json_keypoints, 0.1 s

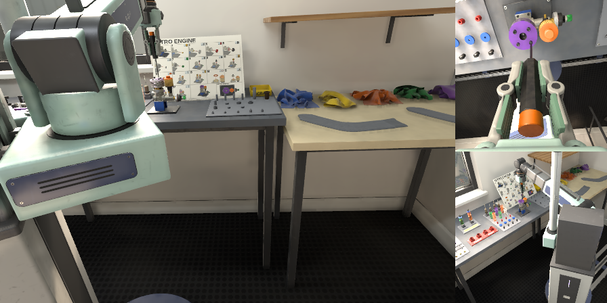R 291 511 1086, 0 -1 -100, 81 -58 0, 17. Base. Camera 68 -543 1161, 39 81 -44, 89 -45 -5
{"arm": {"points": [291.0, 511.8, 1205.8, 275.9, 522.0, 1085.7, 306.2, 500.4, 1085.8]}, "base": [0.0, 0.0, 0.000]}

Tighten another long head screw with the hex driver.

{"arm": {"points": [290.8, 511.4, 1199.6, 284.1, 518.4, 1079.6, 298.0, 504.0, 1079.6]}}
